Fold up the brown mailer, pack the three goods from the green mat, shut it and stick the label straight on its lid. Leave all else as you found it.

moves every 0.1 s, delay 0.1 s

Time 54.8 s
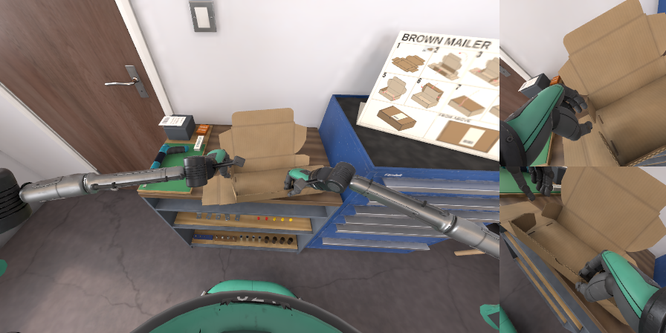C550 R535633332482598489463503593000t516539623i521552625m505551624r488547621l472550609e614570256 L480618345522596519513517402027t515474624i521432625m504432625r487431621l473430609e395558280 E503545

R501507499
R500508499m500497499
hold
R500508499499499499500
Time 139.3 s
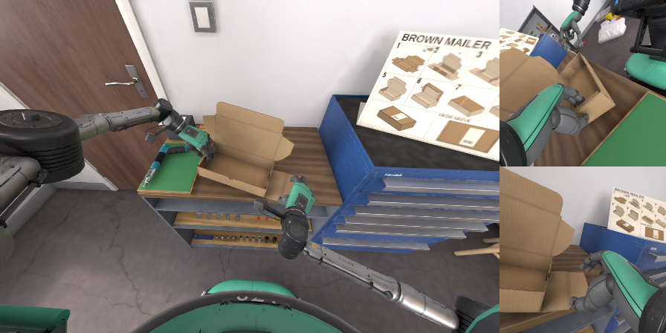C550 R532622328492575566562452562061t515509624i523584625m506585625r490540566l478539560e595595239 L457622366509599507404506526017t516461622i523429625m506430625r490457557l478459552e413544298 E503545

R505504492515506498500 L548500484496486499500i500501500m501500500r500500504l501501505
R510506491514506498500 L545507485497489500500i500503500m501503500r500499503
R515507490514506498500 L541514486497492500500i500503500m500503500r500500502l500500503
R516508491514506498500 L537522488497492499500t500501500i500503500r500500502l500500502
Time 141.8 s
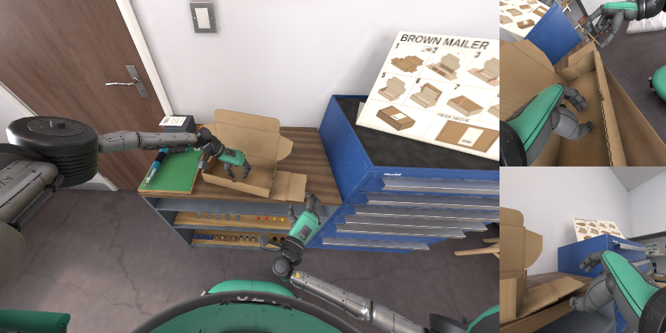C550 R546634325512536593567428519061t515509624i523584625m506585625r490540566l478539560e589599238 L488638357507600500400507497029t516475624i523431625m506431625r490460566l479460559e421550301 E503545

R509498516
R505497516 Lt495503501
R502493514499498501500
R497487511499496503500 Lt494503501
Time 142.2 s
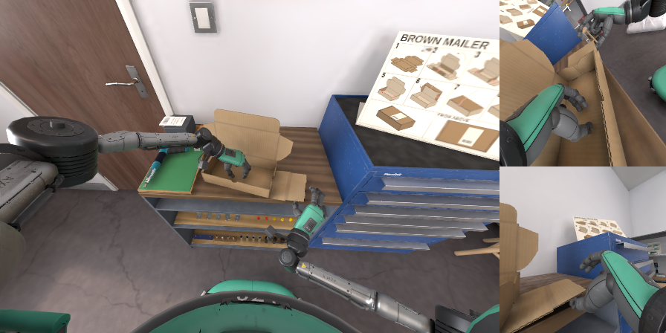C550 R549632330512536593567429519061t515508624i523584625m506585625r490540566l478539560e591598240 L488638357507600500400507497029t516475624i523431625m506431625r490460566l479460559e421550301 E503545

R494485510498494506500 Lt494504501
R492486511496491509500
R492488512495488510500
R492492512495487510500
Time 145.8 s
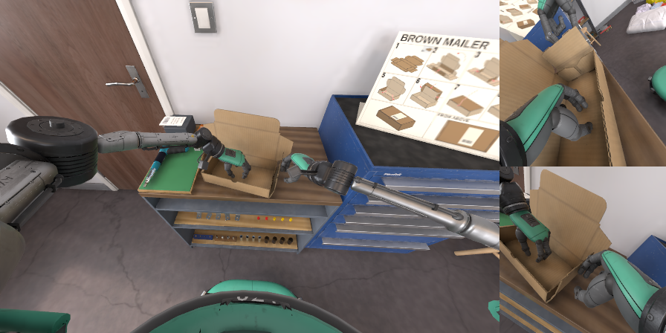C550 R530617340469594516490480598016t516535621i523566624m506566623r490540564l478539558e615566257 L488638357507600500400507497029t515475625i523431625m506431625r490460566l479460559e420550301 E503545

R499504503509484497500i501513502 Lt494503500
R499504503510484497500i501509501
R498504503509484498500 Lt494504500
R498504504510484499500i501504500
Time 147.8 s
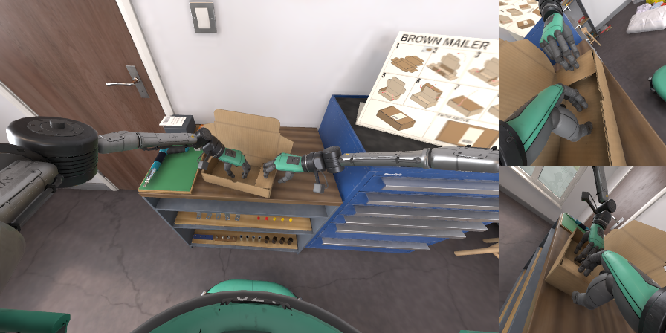C550 R522629347473595515409469529041t515519625i524575625m507575625r490540566l479539560e601539286 L488638357508600500400508497029t516474624i523431625m506431625r490460566l479460559e421550301 E503545

R501504502499500499500
Rm500499501
Ri499499500m500498501 Lt496503501
R499505502499500498500
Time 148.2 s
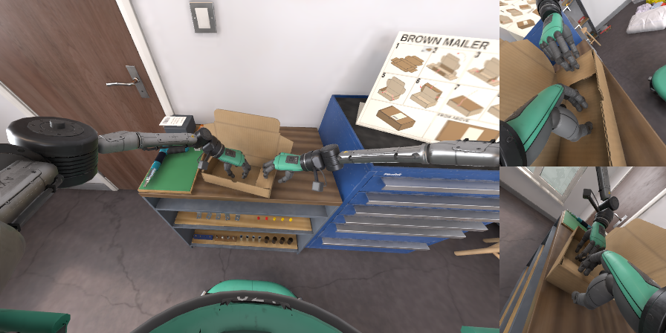C549 R522629347474595514409471529042t515519625i524575625m507576625r490540566l479539560e601539287 L487638357507600501400507497029t516475624i523431625m506431625r490460566l479460559e421550301 E503545

R499507503498500496500
R499508503497501494500m500498500
R499508503497501492500m499497500
R499509503497501491500
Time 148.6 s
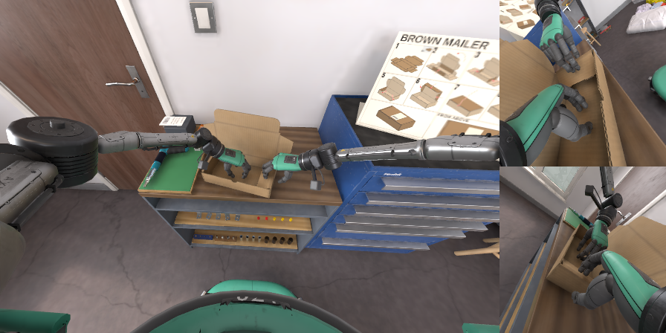C549 R522630347480597512407477530041t515519625i523575625m507575626r490540566l479539560e596535290 L487638357507600501400508497029t516475624i523431625m506431625r490460566l479460559e421550301 E503545

R499509503496501491500
R500508503496501492500
R500505502498500496500m500498499
R500504502i501499500 Lt497504501
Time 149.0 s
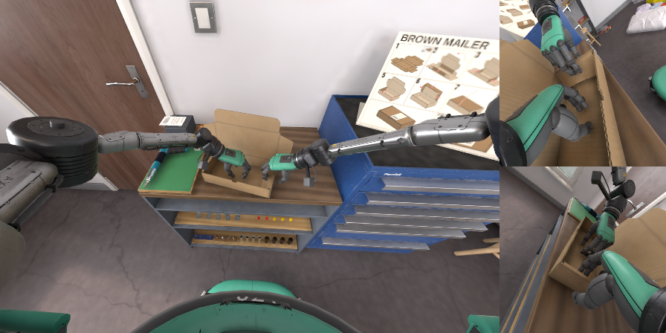C550 R522632347492599509406489531041t515519625i523575625m506574626r490540566l479539560e590529294 L488638357508600500400508497029t516474624i523431625m506431625r490460566l479460559e421550301 E503545

hold
hold
R500503501499501499500t500505500i499500500m501500500
R500504501499501498500
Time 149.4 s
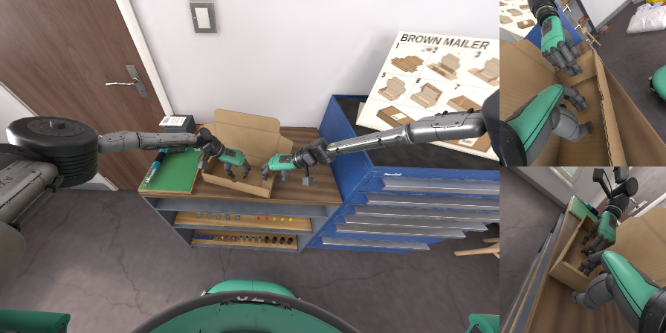C550 R522632347492599509405490531041t515519625i524575625m506574625r490540566l479539560e589529294 L488638357508600501400508497029t516475624i523431625m506431625r490460566l479460559e421550301 E503545

R500504502498500497500t500505500
R500504502498500497500t500505500m499500500 Lt496504502
Rt500505500m499500500
R500504501499500498500t500505500
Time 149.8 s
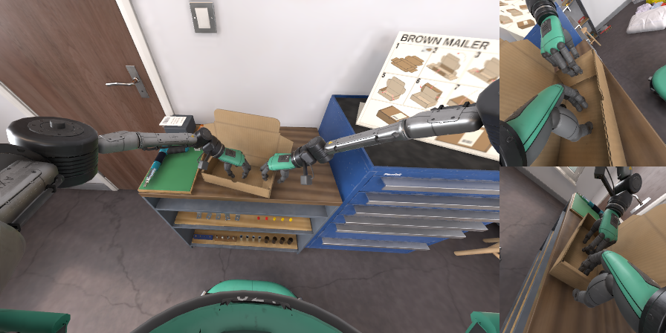C550 R522632347496600507405494531035t515526625i523576625m506576625r490540566l479539560e586527295 L488638357508600501400508497029t516475625i523431625m506431625r490460566l479460559e421550301 E503545

R500504501498500497500t500504500i501500500m500500501 Lt496504501
R499504502498500497500t500504500
Rt500504500
R499504501499500498500t500504500e498501501
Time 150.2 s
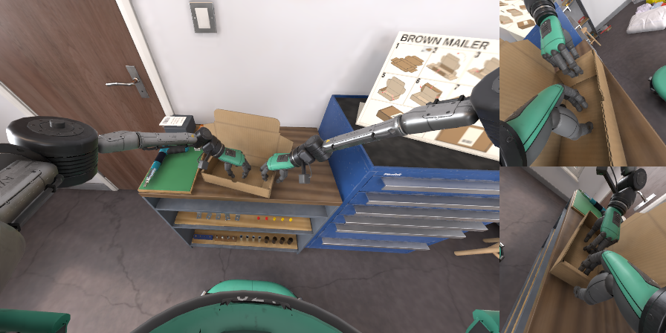C550 R522633347500600506405498531031t515531625i524576625m506577626r490540566l479539560e583525296 L488638357508600500400508497029t516475625i523431625m506431625r490460566l479460559e421550301 E503545

R500504501498501497500t500504500e498501501
R500504501498501497500t499504500e498501501 Lt496505500
Rt499504500e497500501 Le503507499
Rt500504500
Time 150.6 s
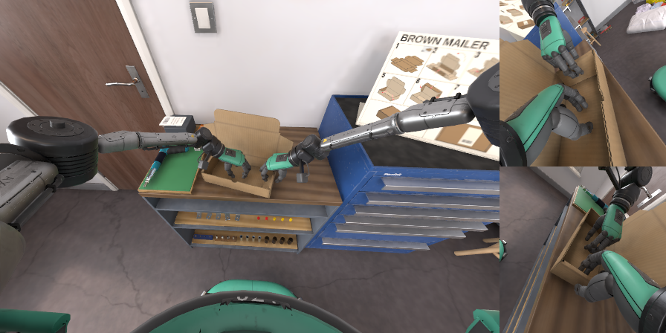C550 R523633347503600505405502532026t515536625i524576625m506577626r490540566l479539560e582524296 L488638357508600500400508497029t516475625i523431625m506431625r490460566l479460559e421549301 E503545

R499503501t500504500
Rt500504500
Rt500504500
Rt501507497i499496499m500495498l500500499
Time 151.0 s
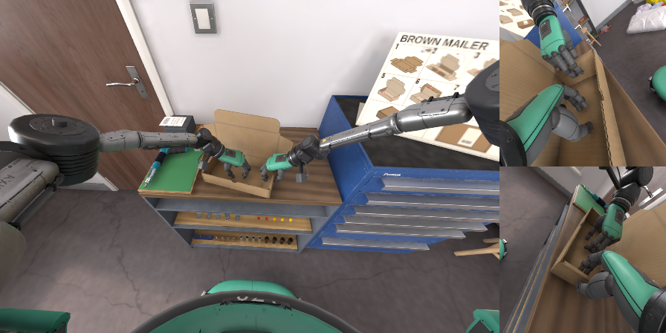C549 R523633347504600505405502532022t515540625i524577625m506577626r490540566l479539560e582524297 L488638357508600500400508497029t516475624i523431625m506431625r490460566l479460559e421549301 E503545

Rt502520490i498488498m500488496r500500497l500500497
Rt504532482i498481496m499481494
R500502501500500501500t505533480i498482495m499482494r500500497l501500497
R500502501500500502500i498483496r500500497l501501498
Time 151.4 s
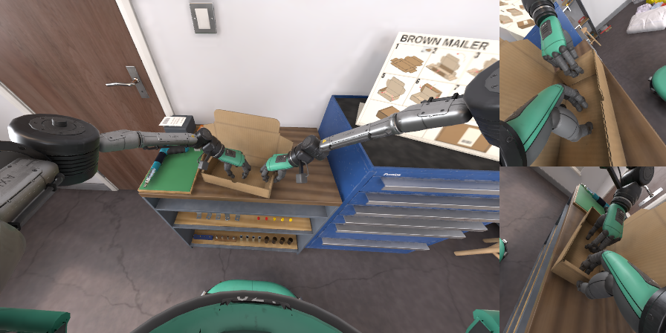C549 R523634347503600505405502532015t515543623i523572625m506573624r490540563l479539557e583525296 L487638357507600500400507497030t516475624i523431625m506431625r490460566l479460559e421549301 E503545

R500502501l501501498
R500502501t506532481i499484496r500500497l500500498
R500502501500500501500i499483496l500500498
R501503501r500501497l500500498
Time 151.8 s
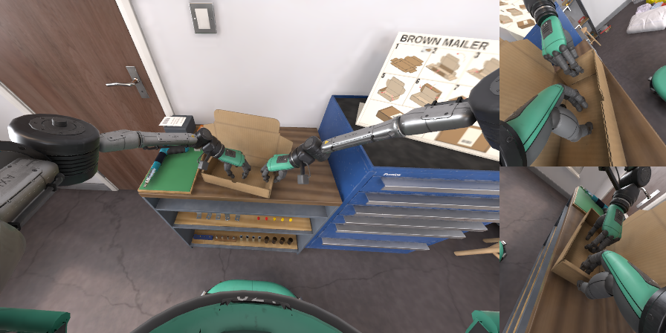C549 R523634347501600506405499532014t514544623i523572625m506573624r490540560l479540555e585526296 L487638357507600500400507497029t516475624i523431625m506431625r490460566l479460559e421549301 E503545

R501503501500499501500
Rt505531482r500501498l500501498
hold
Rr500501498
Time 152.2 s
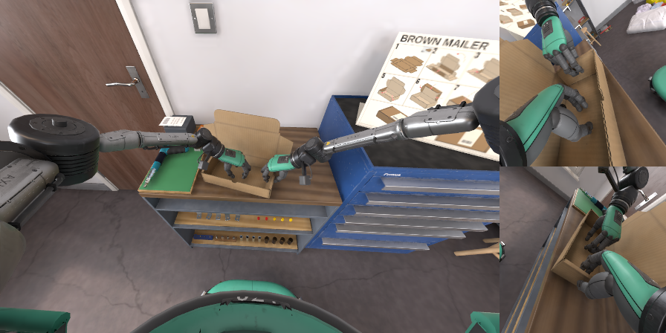C549 R523634347499600506405497531013t514544623i523573625m506573624r490541557l478541552e586527295 L488638357508600500400508497029t516475624i523431625m506431625r490460566l479460559e421549301 E503545

hold
hold
R501503501500500504500
R502503500502500509500 Lt496504502
R503503500503500512500
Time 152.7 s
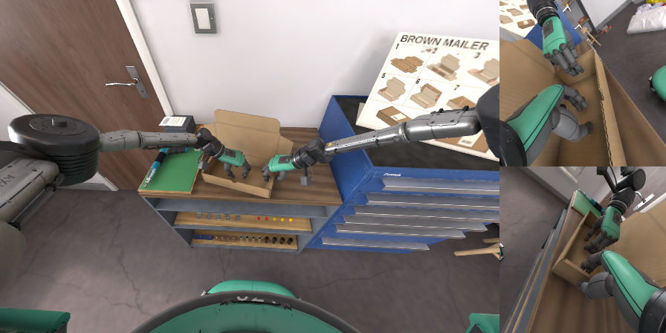C549 R523634347493599508406491532013t514545622i523572625m506573625r490542556l478541551e591531293 L488638357508600500400508497029t516475624i523431625m506431625r490460566l479460559e421549301 E503545

R504503500504500513500
R503503500504500512500t506529484i498482495m500482494r499501500l500501499 Lt496504501
R503502500503500511500
R502502500503499511500t505525486
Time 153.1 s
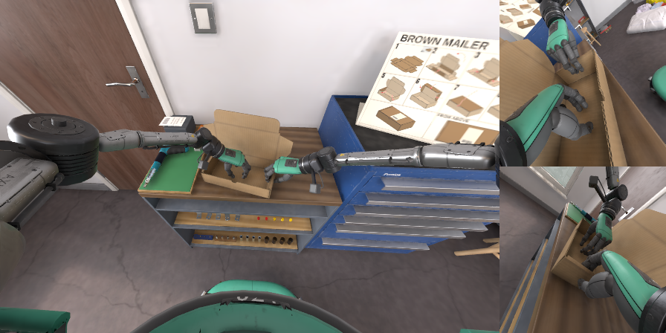C549 R524634346476596513409473531007t514549621i523570625m506571625r490543556l478542551e601543286 L487638357507600500400507497029t516475625i523431625m506431625r490460566l479460559e421549301 E503545

R501501501503500510500t505525486i499483495m500483493
R500500501
Lt495505500
hold
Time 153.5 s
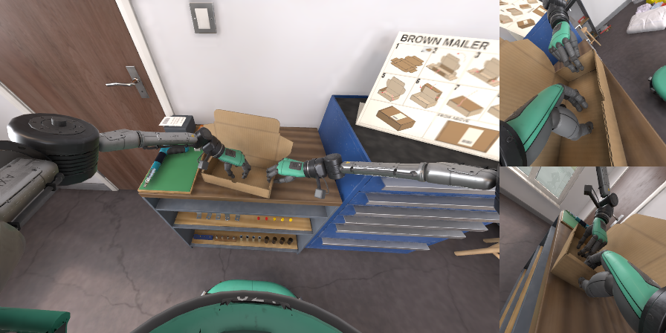C550 R524635346468594516411465530003t514551621i523568624m507569624r490543556l478542551e604549282 L487638357507600500400507497029t516475625i523431625m506431625r490460566l479460559e421549301 E503545

hold
R499499501500499501500
hold
hold
R498500501499500497500
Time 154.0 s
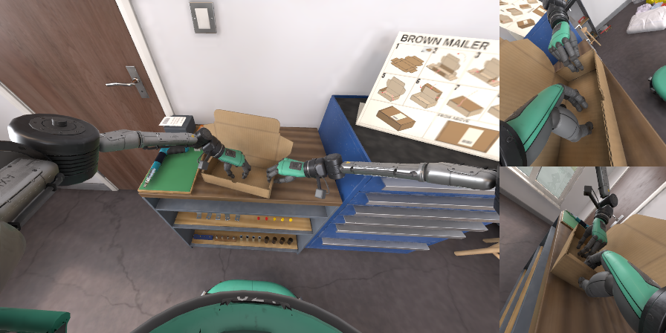C550 R524635346468593515411465530003t515551621i523568625m507569624r490543556l478542551e604549282 L488638357507600500400507497030t516475624i523431625m506431625r490460566l479460559e421549301 E503545

R498500501497500493500t505522487i498484495m499484493
R497501501497500491500 Lt495504501
R497502501496500490500
R497503501496499490500
